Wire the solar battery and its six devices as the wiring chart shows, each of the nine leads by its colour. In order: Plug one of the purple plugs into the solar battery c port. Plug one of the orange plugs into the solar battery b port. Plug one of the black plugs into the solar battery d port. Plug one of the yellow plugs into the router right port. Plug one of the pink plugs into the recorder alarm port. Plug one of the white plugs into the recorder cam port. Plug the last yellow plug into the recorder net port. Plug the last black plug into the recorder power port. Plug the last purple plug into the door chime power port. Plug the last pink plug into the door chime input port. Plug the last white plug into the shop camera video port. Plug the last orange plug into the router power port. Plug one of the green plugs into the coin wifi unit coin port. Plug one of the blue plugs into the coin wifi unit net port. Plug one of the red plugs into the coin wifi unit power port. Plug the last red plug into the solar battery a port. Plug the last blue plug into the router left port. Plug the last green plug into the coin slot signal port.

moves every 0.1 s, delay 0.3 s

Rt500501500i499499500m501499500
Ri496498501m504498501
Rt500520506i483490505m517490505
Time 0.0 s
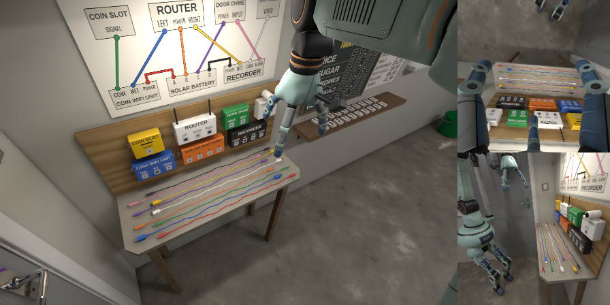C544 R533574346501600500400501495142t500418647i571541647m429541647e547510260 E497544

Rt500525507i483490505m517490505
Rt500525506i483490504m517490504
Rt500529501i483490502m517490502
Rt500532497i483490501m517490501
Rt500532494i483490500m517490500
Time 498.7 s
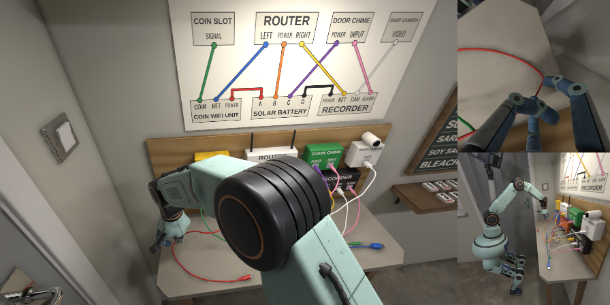C534 R455649344494600507435491575038t500529602i523513647m477513646e509544287 E492534

R513496488499518499500
R513497488499518499500
R512497487499518499500
R512496488499518499500
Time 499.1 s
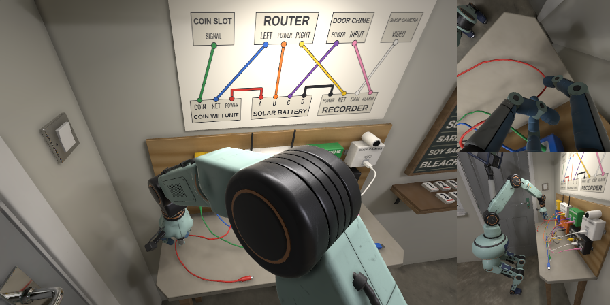C534 R459644340496600507453492588038t500529602i523513647m477513646e513537283 E492534

R512496488499518500500
R512497487499518500500
R513497487499518500500
R513497488499518499500
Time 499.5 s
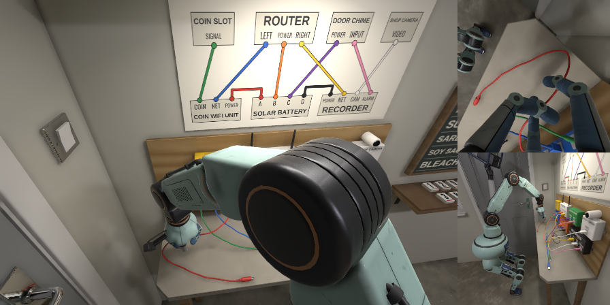C534 R465643334499600507479493598038t500529602i523513647m477513646e516533279 E492534

R514496489499518499500
R515497490499518500500
R516498492500517500500
R518500493500517500500
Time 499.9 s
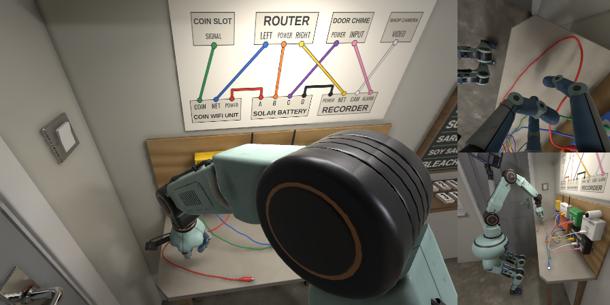C534 R470641329501600506507494600038t500529602i523513647m477513646e520529276 E492534

R520501495499518500500
R523501496499518500500
R524501497500518499500
R523502498500518499500
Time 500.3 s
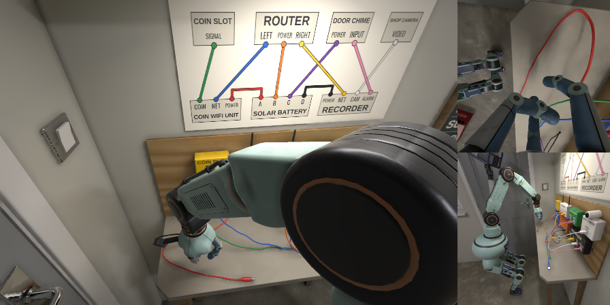C534 R478641326502600506533494594038t500529602i523513647m477513646e524525273 E492534

R523502498500518500500
R524501498500518500500
R523502497500517500500
R523502498500518499500
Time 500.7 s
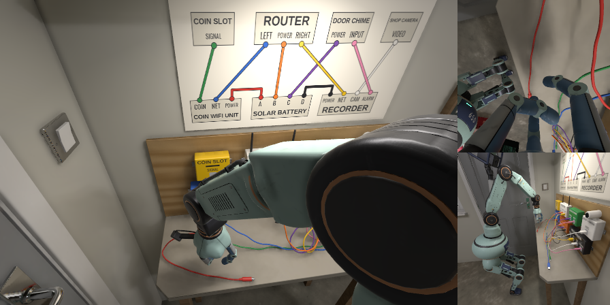C534 R488642324503600505557495582038t500529602i523513647m477513646e528523271 E492534

R523502498500518499500
R523502497500517500500
R521501498500516500500
R516501498500513500500
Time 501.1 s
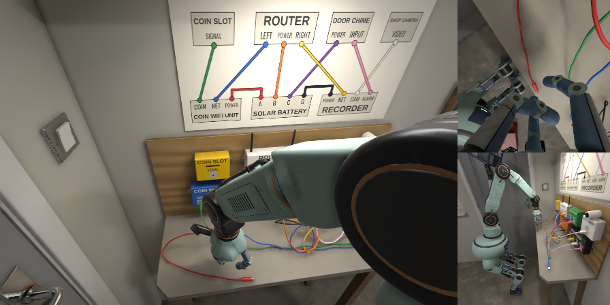C534 R499642324504600504577494563038t500529602i523513647m477513646e532521269 E492534

R511501499500509499500
R505500499500504499500
R502500500
hold
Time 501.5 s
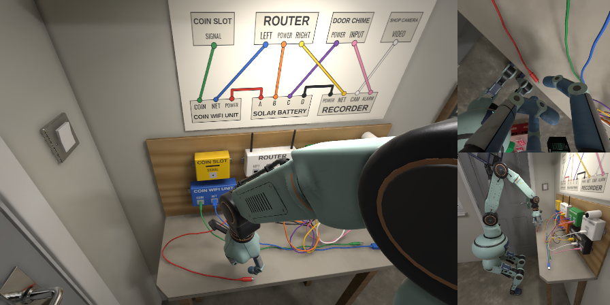C534 R507643323504600503589495545038t500529602i523513647m477513646e536520268 E492534

hold
Ri494496500m506496500
hold
Ri495497500
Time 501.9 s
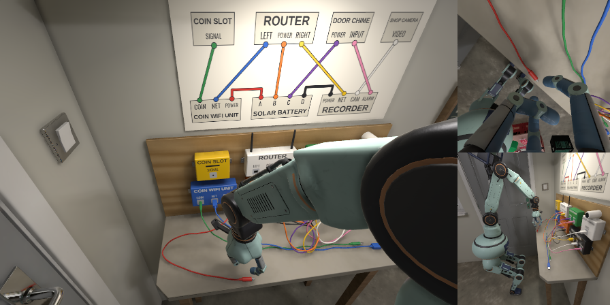C534 R508643323505600503590494543038t500529602i523513647m477513646e536520268 E492534

hold
hold
hold
hold
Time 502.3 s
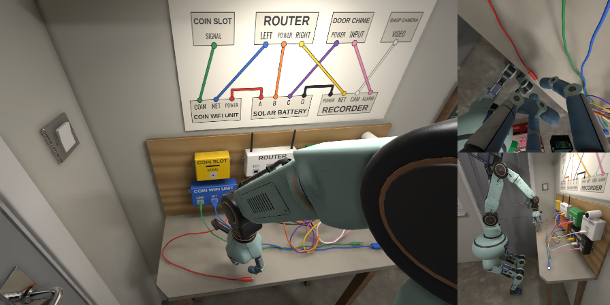C534 R508643323505600503590494543029t500529602i517510647m483510646e536520268 E492534

hold
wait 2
R498505499500503500500
R497510499500506500500
R495516498500508500500
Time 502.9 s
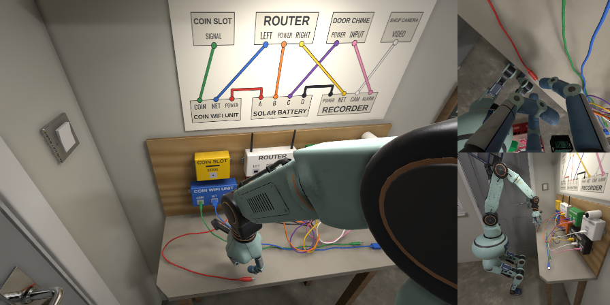C534 R508643323505600503590494543029t500529602i517509647m483510646e536520268 E492534

R494520498500510500500
R493522497500511500500
R494521498500509501500
R497520498500506501500
